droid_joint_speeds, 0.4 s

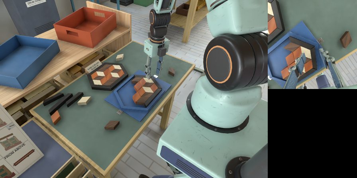R joints 38 43 1 119 0 18 -16, 359 -246 778, 1 1 -100, -37 -93 -1, 50. Torso joints 365. Base. Camera 28 350 1343, 43 -56 -71, -79 -61 0

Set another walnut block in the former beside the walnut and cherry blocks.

[0.64, 0.15, 0.15, -0.40, -0.23, 0.26, -0.68, 0.64, 0.000, 0.000, 0.000, 0.000]
